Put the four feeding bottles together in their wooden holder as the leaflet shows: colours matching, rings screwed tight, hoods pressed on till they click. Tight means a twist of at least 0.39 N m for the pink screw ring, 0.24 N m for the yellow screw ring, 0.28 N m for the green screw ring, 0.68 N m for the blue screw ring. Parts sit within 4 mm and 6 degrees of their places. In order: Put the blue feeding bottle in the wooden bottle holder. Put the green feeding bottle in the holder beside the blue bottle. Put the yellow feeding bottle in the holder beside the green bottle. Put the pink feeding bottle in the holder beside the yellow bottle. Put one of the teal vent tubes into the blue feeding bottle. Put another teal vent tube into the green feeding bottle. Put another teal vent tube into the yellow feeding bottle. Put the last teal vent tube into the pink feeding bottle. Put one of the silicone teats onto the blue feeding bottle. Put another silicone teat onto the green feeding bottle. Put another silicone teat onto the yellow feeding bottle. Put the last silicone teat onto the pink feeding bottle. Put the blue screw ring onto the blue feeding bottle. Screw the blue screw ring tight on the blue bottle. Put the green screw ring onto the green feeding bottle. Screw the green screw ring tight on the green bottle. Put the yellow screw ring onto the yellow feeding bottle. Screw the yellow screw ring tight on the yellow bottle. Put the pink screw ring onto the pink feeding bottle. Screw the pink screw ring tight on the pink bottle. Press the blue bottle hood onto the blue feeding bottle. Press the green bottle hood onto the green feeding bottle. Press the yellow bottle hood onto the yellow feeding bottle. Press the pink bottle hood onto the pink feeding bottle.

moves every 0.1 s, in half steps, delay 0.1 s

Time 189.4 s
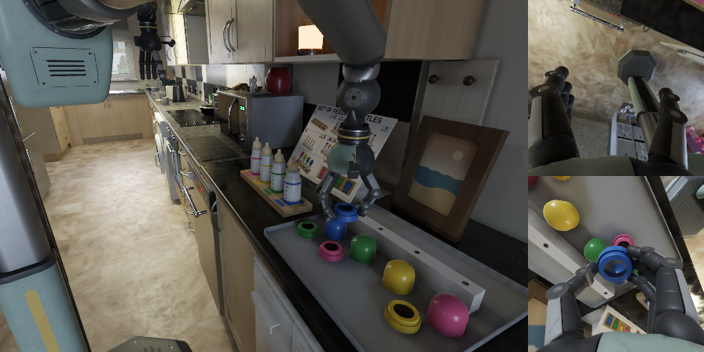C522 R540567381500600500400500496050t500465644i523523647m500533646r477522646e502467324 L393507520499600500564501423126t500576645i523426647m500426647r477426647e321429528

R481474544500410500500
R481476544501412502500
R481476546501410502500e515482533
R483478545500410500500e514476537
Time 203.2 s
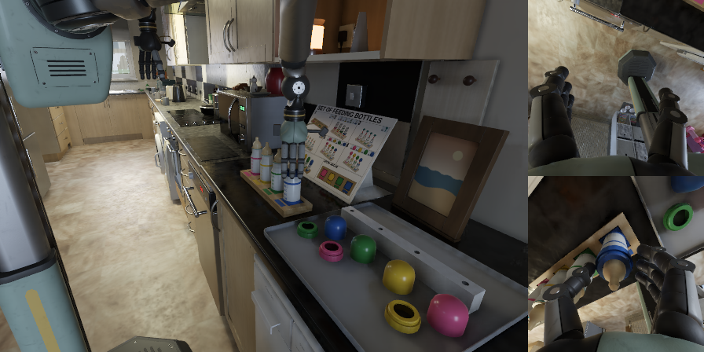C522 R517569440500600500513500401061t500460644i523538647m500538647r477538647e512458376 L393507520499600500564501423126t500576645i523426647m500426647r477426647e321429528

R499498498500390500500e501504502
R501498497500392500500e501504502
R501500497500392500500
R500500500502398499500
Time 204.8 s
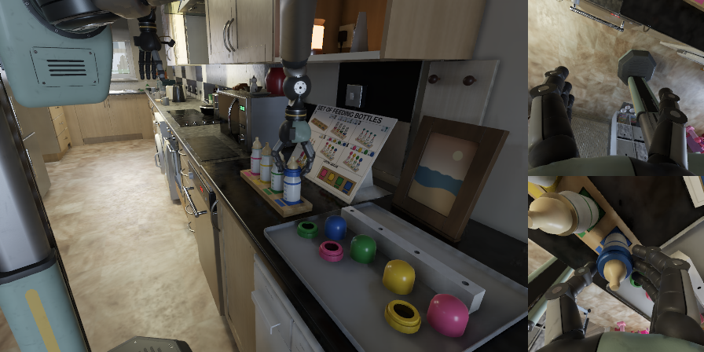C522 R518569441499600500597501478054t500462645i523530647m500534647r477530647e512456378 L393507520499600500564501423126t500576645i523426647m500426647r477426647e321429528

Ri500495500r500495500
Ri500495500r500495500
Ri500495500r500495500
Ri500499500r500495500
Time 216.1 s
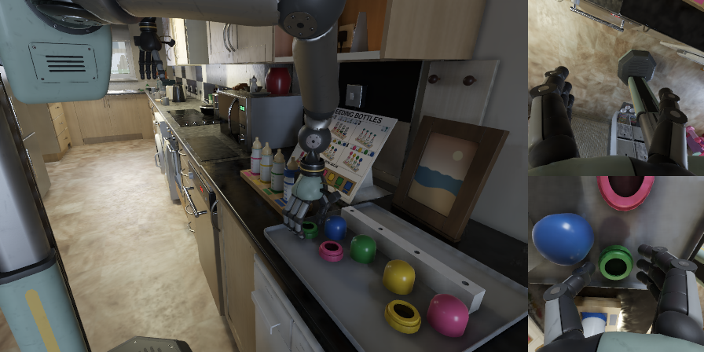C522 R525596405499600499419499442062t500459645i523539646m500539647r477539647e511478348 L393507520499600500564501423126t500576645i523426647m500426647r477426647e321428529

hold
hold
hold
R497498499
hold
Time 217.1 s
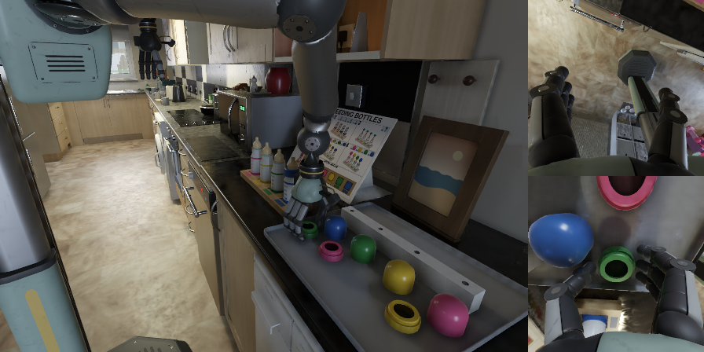C522 R525596405500600500418500442056t500462645i523536646m500535647r477536647e511478348 L393507520499600500564501423126t500576645i523426647m500426647r477426647e321428529

Rt500505500i500495500m500495500r500495500
Rt500505500i500495500m500495500r500495500
Rt500500499i500495500m500500499r500495500
Rt500499500i500495500r500495500
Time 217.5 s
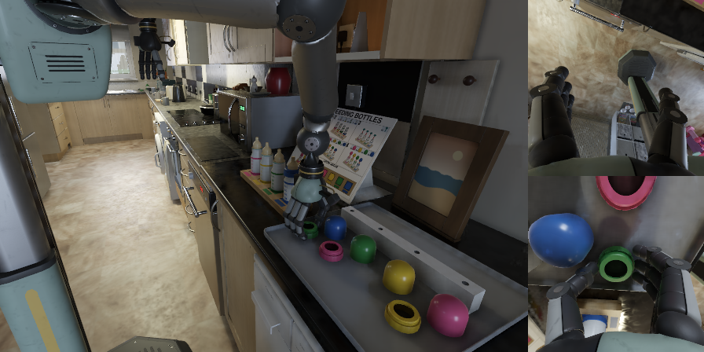C522 R525596405500600500418500442052t500465645i523531646m500534647r477531647e511478348 L393507520499600500564501423126t500576645i523426647m500426647r477426647e321428529

Ri500495500r500495500
Ri500495500r500495500
R497494499i500496500r500495500
R498472501i500496500m500500501r500495500
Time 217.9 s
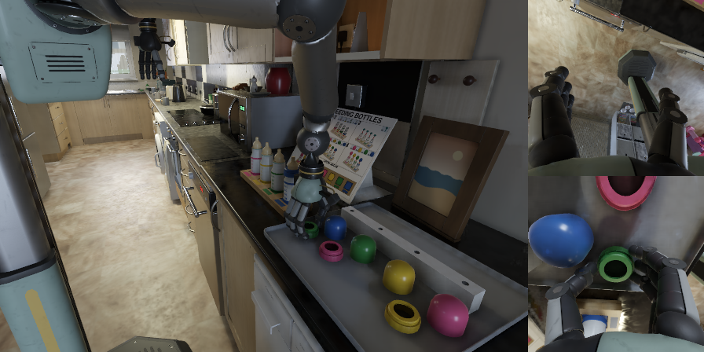C522 R525596405500600500418500442054t500463645i523525646m500534646r477526647e511478348 L393507520499600500564501423126t500576645i523426647m500426647r477426647e321428529

R499444503500496500500i500496500r500499500
R495418510500480500500i500495500
R491400518500460500500t500506499i500498500m500497500r500497499
R488398529501436502500t500517496i500494498m500492498r500491497e502448508 Le504498499
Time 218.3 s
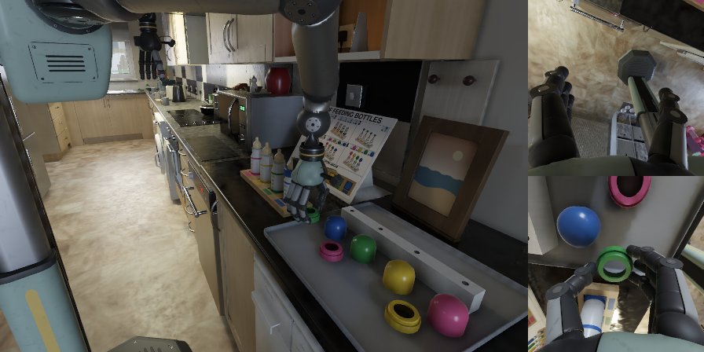C522 R525580407501600501428501430054t500463645i523523647m500534647r477525647e510471344 L393507520499600500564501423126t500576645i523426647m500426647r477426647e321428529

R487406538499418503500t500527492i500489496m500487497r500486496
R485420545498410501500t500528491i500486495m500487497r500485495
R482430550500406500500i500485495m500486497r500485496
R479438553500406500500t500527492r500485496
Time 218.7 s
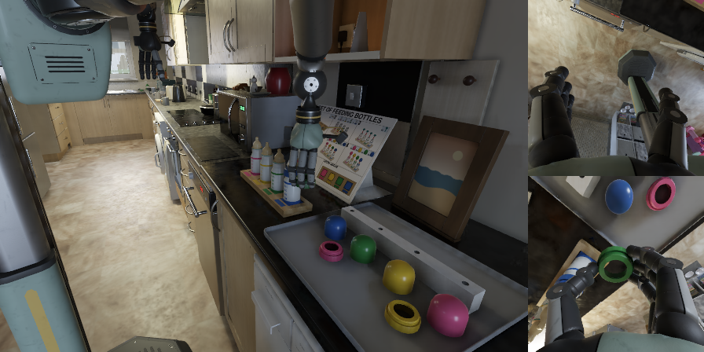C522 R522562416501600500487500401049t500466644i523523646m500532646r477523646e511461349 L393507520499600500564501423126t500576645i523426647m500426647r477426647e321428528

R480446555500408500500e503462556
R479454559501408502500e501460563
R476460564501408502500
R475466571500408500500
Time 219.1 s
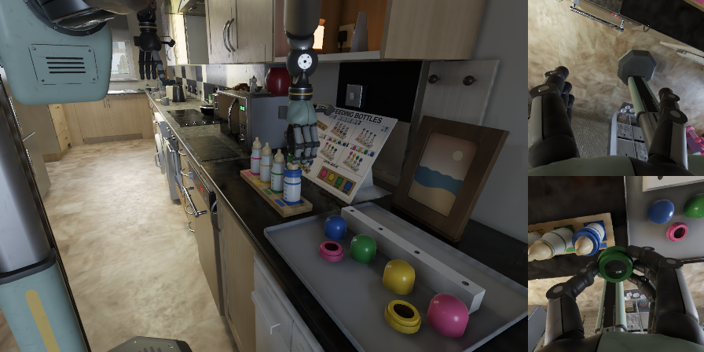C522 R518551429500600500554500416049t500466644i523523646m500532646r477523646e512453361 L393507520499600500564501423126t500576645i523426647m500426647r477426647e321428528

R474472578500408500500
R471480585500410500500
R467486594502416499500
R470500589502442499500
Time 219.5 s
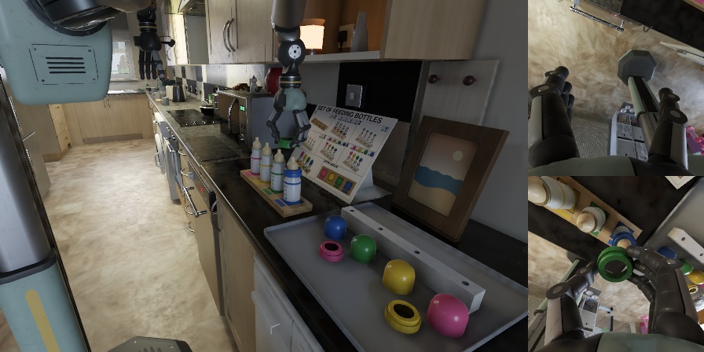C522 R512547448500600500595500467049t500466644i523523646m500532646r477523646e510448379 L393507520499600500564501423126t500576645i523426647m500426647r477426647e321428528

R473514578502466499500
R480522548500486500500
R489524525
R496514508
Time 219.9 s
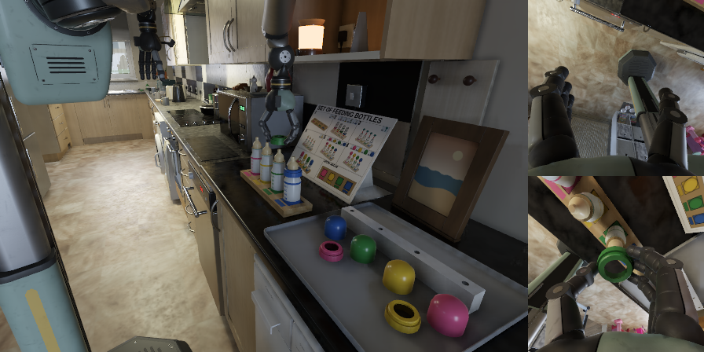C522 R508551461500600499599500483049t500466644i523523646m500532646r477523646e507450392 L393507520499600500564500423126t500576645i523426647m500426647r477426647e321428528

R499504498502500499500
hold
hold
hold
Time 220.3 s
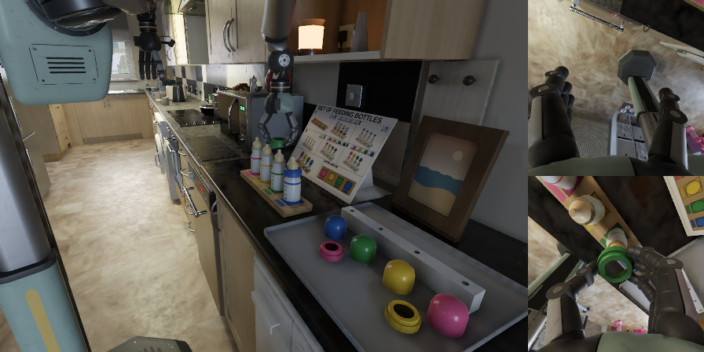C522 R508552461500600500599500483049t500466644i523523646m500532646r477523646e507451393 L393507520499600500564501423126t500576645i523426647m500426647r477426647e321428528

hold
hold
R501498496
R502498493
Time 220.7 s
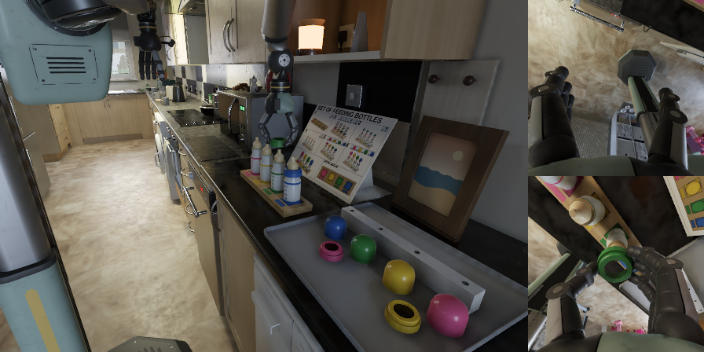C522 R508552461500600500599500483049t500466644i523523646m500532646r477523646e507451393 L393507520499600500564500423126t500576645i523426647m500426647r477426647e321428528

hold
hold
hold
R500514500
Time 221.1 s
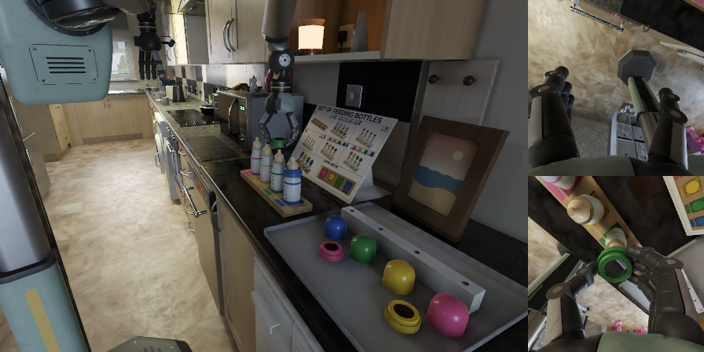C522 R508552461500600500599500483049t500466644i523523646m500532646r477523646e508451392 L393507520499600500564501423126t500576645i523426647m500426647r477426647e321428528

R500528500
R499538498
R499542498
R499534496i500484494
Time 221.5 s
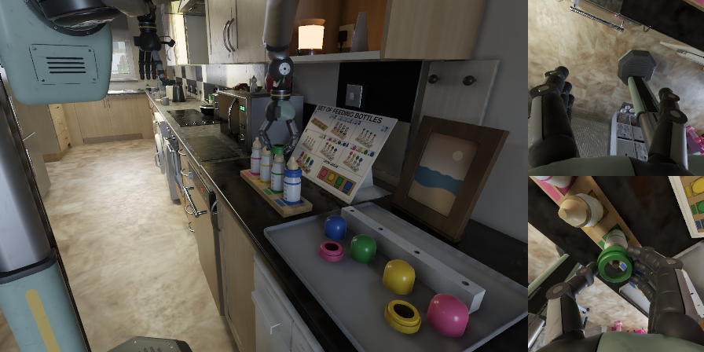C522 R508560461500600500599500483049t500466644i523523646m500532646r477523646e508455394 L393507520499600500564500423126t500576645i523426647m500426647r477426647e321428528

R499524496
hold
R499502496
hold
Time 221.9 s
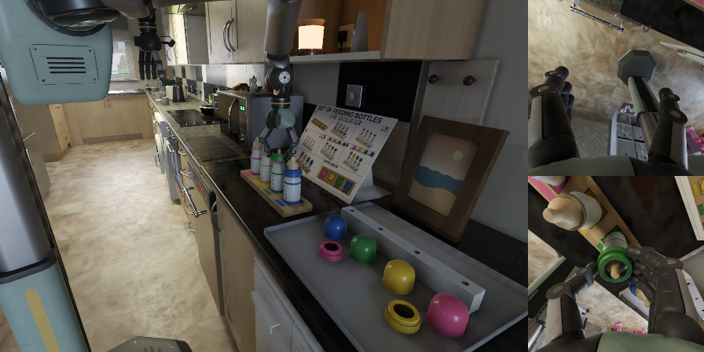C522 R508563461500600500599500483049t500466644i523523646m500532646r477523646e508457395 L393507520499600500564501423126t500576645i523426647m500426647r477426647e321428528

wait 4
R499500496
R499502496501500502500
R499506496
R499508498
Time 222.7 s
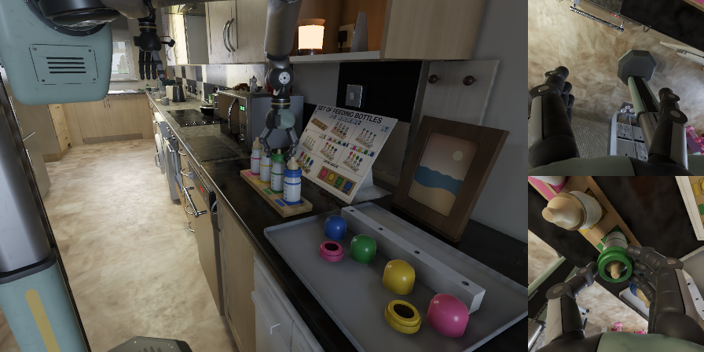C522 R508564461499600500599501483049t500466644i523523646m500532646r477523646e508458394 L393507520499600500564501423126t500576645i523426647m500426647r477426647e321428528

R499510498
R499510496
R499510496
R499510498
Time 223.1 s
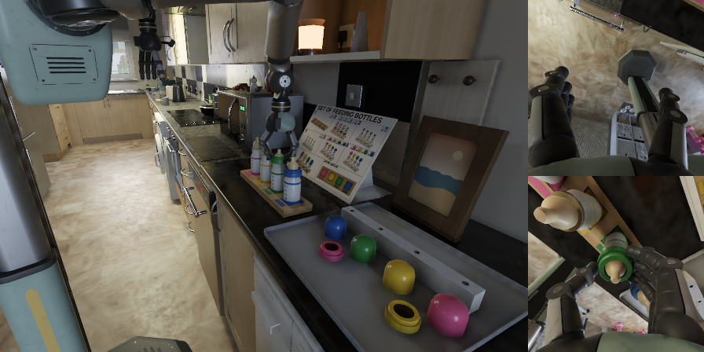C522 R508566461499600500599501483049t500466644i523523646m500532646r477523646e508460395 L393507520499600500564501423126t500576645i523426647m500426647r477426647e321428528

R499510498
R499508496
R499504496
hold
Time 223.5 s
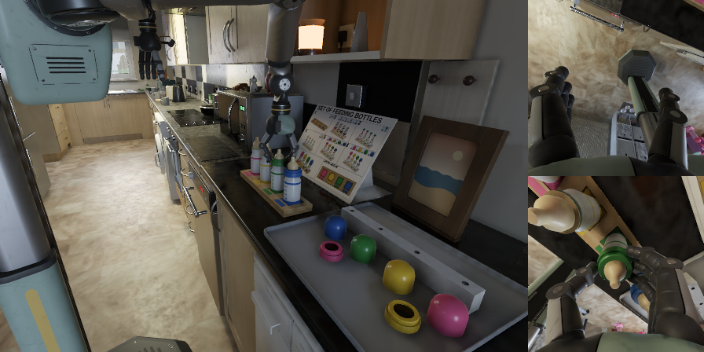C522 R508568461500600500599500483049t500466644i523523646m500532646r477523646e508460395 L393507520500600500564501423126t500576645i523426647m500426647r477426647e321428528

hold
R499504496500506500500
R499504496500536500500
R498504494500570500500
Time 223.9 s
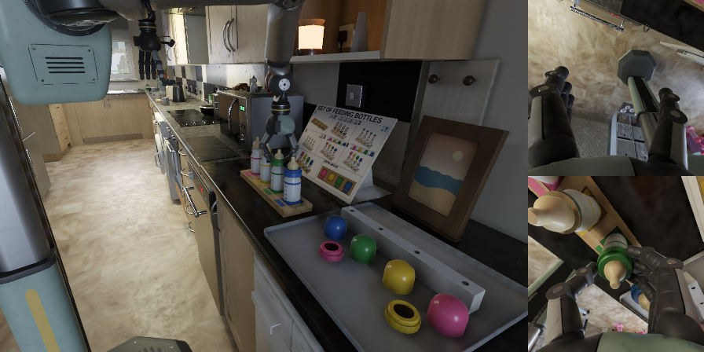C522 R508568461500600500598500478049t500466644i523523646m500532646r477523646e508461395 L393507520500600500564500423126t500576645i523426647m500426647r477426647e321428528

R498504494501586502500
R496502495499590503500
R496502495498590501500
R496504495500588500500
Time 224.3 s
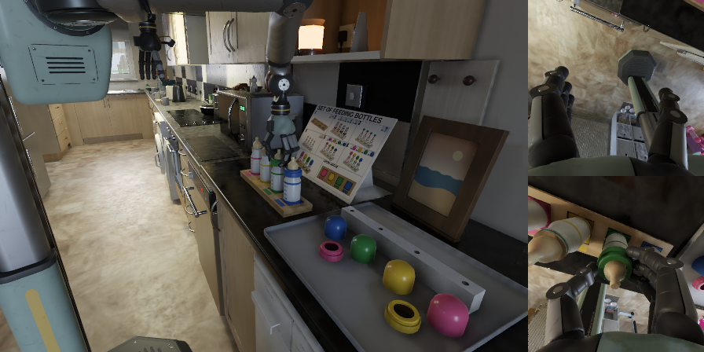C522 R508568461500600500566500425049t500466644i523523646m500532646r477523646e509466393 L393507520499600500564501423126t500576645i523426647m500426647r477426647e321428528

R496502495500590500500
R496502495498588501500
R496502495501590502500
R496502495501590502500
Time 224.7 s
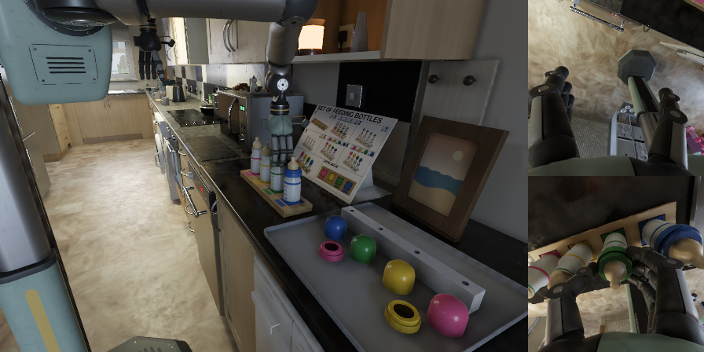C522 R508568461500600500505500400049t500466644i523523646m500532646r477523646e510471392 L393507520499600500564501423126t500576645i523426647m500426647r477426647e321428528

R496504495498588501500
R497504497498590501500
R496502495498590501500
R496502495498588501500
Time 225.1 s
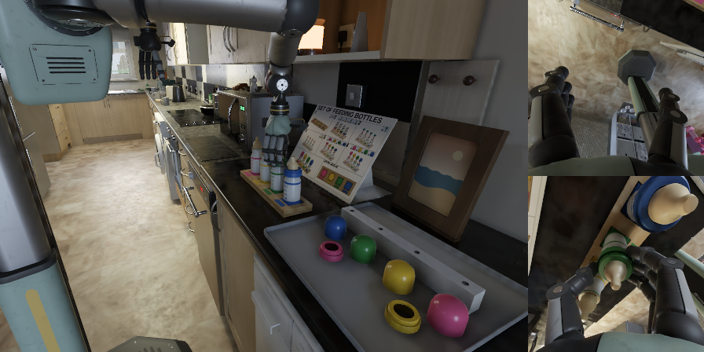C522 R507568461500600501443500418049t500466644i523523646m500532646r477523646e510475391 L393507520500600500564500423126t500576645i523426647m500426647r477426647e321428528

R497502497498590501500
R497504497498590501500
R497502497498588501500
R496502495501588502500
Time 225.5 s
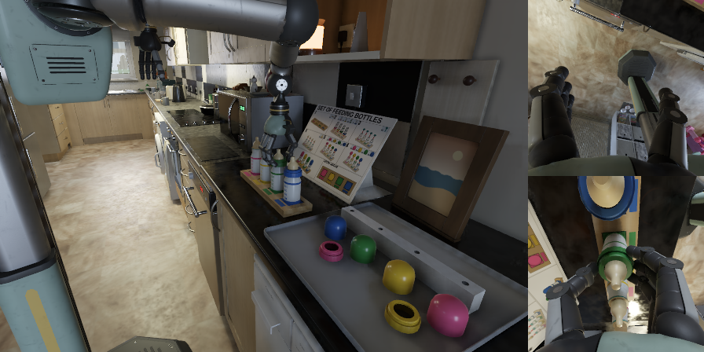C522 R507568462500600500404500471049t500466644i523523646m500532646r477523646e509479391 L393507520499600500564501423126t500576645i523426647m500426647r477426647e321428528

R497504497501588502500
R497502497499588503500
R497502497498590501500
R497502497498588501500
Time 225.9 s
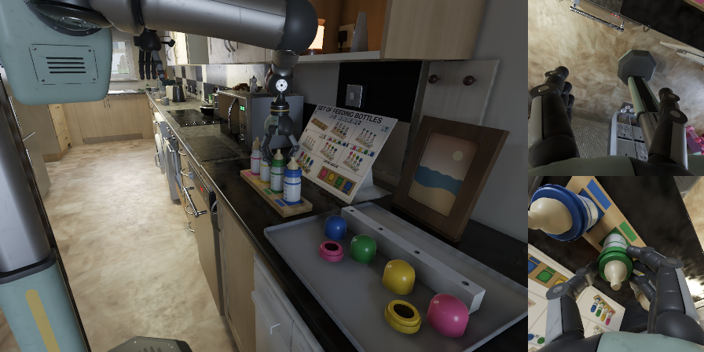C522 R508568462500600501407500536049t500466644i523523646m500532646r477523646e509482390 L393507520499600500564501423126t500576645i523426647m500426647r477426647e321428528

R499502496499590503500
R499502496499590503500
R499502496500588500500
R499502496500588500500
